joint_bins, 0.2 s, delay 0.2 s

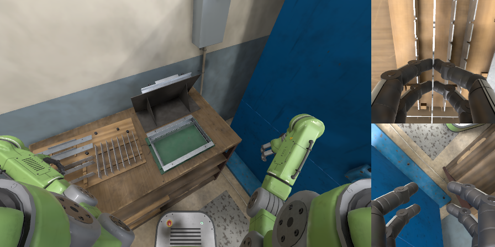R joints 35 -19 64 71 113 156 0, 384 -409 107, 0 0 -100, 22 97 0, 40, tips 18 -28 146, 18 28 147, -18 28 147, -18 -28 147. L joints 60 -5 65 47 129 135 -84, 304 594 90, 1 1 -100, 90 45 1, 0, tips 18 5 145, 18 -6 145, -18 -6 145, -18 5 145. Torso joints 783. Base. Head 0 53. Camera 97 10 762, 60 -1 -80, 0 -100 1

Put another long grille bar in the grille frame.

128 128 128 128 128 128 128 81 128 128 128 128 128 128 128 128 128 128 128 128 108 108 138 142 120 138 142 0 128 128 128 128 128 128 128 128 128 128 128 128 128 128 128 128 128 128
